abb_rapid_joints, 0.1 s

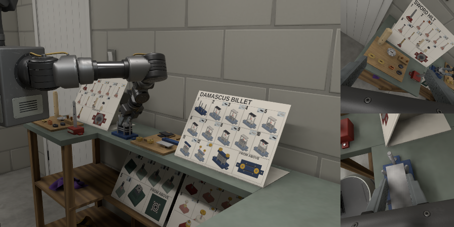R joints 94 41 -112 98 -34 13 -107, 573 -159 893, 13 61 -78, 98 -21 0, 35. L joints 33 146 -40 144 -5 12 -32, 352 426 1176, 73 -23 -64, 2 -93 36, 110. Torso joints 700. Base. Camera -618 -1226 1306, 81 54 -23, 56 -83 1
T_ROB_R: MoveAbsJ [94.2,41.3,-112.0,98.3,-34.0,13.5,-106.6], vmax, fine, tool0;
T_ROB_R: g_MoveTo 35.1;
T_ROB_L: MoveAbsJ [33.4,146.3,-40.3,144.0,-5.1,11.7,-32.3], vmax, fine, tool0;
T_ROB_L: g_MoveTo 110.0;
Set_torso [700.1];
Set_base [0.0,0.0,0.0];

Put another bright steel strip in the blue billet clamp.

T_ROB_R: MoveAbsJ [93.7,41.2,-112.3,98.1,-33.5,13.2,-106.9], vmax, fine, tool0;
T_ROB_R: g_MoveTo 25.5;
T_ROB_L: MoveAbsJ [33.4,146.3,-40.2,144.0,-5.1,11.8,-32.2], vmax, fine, tool0;
Set_torso [699.1];
